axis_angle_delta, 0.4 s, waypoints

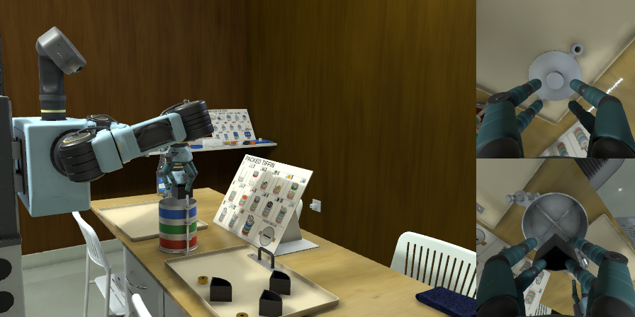R 441 39 209, 5 5 -100, -68 73 0, 51, tips 19 -34 131, 19 33 131, -19 23 131, -19 -23 131. L 530 257 84, 0 0 -100, 84 54 0, 40, tips 19 28 131, 19 -28 131, -19 -28 131, -19 28 131. Base. Camera -167 -1255 524, 54 83 -16, 84 -54 1

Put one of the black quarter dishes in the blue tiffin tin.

right position: 0.1 -0.1 -1.7; rotation: -0.85 0.16 0.50 1.0; gripper: 5.2; thumb: 0.0 0.0 0.0; index: 0.0 0.0 0.0; middle: 0.0 1.4 0.1; ring: 0.0 -1.4 0.1
left position: 0.0 0.0 0.0; rotation: 1.00 0.01 0.00 0.1; gripper: 4.0; thumb: 0.0 0.0 0.0; index: 0.0 0.0 0.0; middle: 0.0 0.0 0.0; ring: 0.0 0.0 0.0
base: 0.0 0.0 0.0
